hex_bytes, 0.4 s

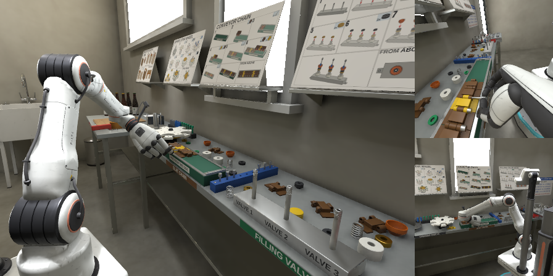R -159 319 951, 62 72 30, 44 0 -90, 0, tips 25 52 154, 26 79 156, 9 64 89, -14 61 80, -31 59 73. Base. Camera 364, 0 25 97, 100 -1 0

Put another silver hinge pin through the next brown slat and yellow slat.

8427F184A800800800FF4800800800800800800800800800800800800800800800800800800
